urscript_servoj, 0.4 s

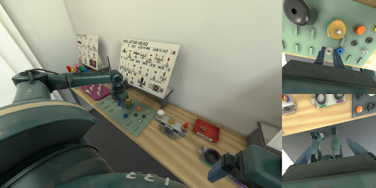R joints 98 33 -71 138 112 -100 108, 243 -99 215, 0 0 -100, 0 -100 0, 110. L joints 76 85 -86 109 86 -81 24, 376 433 56, 1 0 -100, 0 -100 0, 26. Torso joints 312. Base. Camera 98 53 489, 63 49 -60, 61 -79 0
servoj([1.7035, 0.5845, -1.2432, 2.4142, 1.9487, -1.7474, 1.8827]) # right
rq_move(0) # right
servoj([1.3345, 1.4824, -1.5048, 1.9000, 1.4930, -1.4118, 0.4211]) # left
rq_move(196) # left
set_torso([0.312])
set_base([0.000, 0.000, 0.0000])

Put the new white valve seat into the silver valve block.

servoj([1.6980, 0.5856, -1.2484, 2.4183, 1.9399, -1.7444, 1.8832]) # right
servoj([1.4339, 1.3655, -1.4106, 1.9919, 1.5544, -1.6035, 0.6193]) # left
rq_move(223) # left
set_torso([0.315])
set_base([0.000, 0.000, -0.0001])
